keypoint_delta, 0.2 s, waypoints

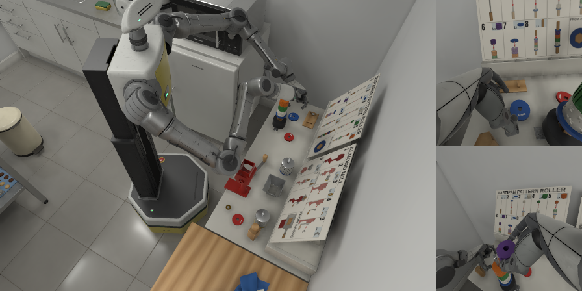R 313 965 993, 22 72 66, 95 0 -32, 28, tips 13 16 134, 16 73 135, 7 48 68, -11 47 60. L 421 1205 1119, -12 86 -49, -98 -1 22, 37, tips 13 -14 127, 16 -87 129, 7 -47 80, -11 -43 71. Base. Camera 2064, -1 81 58, 100 1 0

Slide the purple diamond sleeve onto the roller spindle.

R500500500514500495486500505t500516498i501484496m500500500r500500500 L500500500504500499495500501t500500500i500500499m500500499r500500500 B500500500
